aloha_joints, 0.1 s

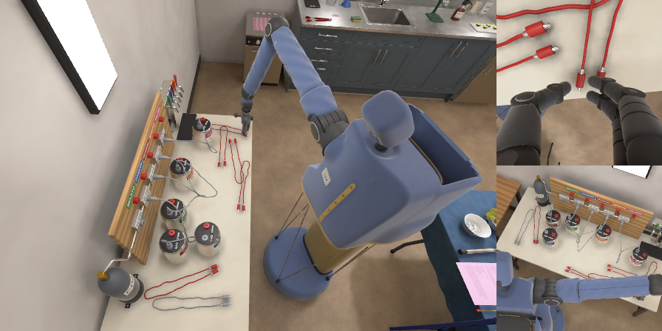R joints -13 107 -63 102 -13 6 -145, 222 -857 61, 0 1 -100, -47 -88 -1, 28, tips 0 -26 176, 15 25 178, -15 25 178. Torso joints 818. Base. Camera 657 349 1460, -21 -53 -82, -95 29 6
[-0.219, 1.875, -1.105, 1.779, -0.229, 0.096, -2.532, 0.18, 0.000, -0.026, 0.176, 0.015, 0.025, 0.178, -0.015, 0.025, 0.178, 0.818, 0.000, 0.000, 0.000]

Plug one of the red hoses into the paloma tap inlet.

[-0.210, 1.840, -1.087, 1.737, -0.260, 0.105, -2.460, 0.18, 0.000, -0.026, 0.177, 0.015, 0.024, 0.178, -0.015, 0.025, 0.179, 0.818, 0.000, 0.000, 0.000]
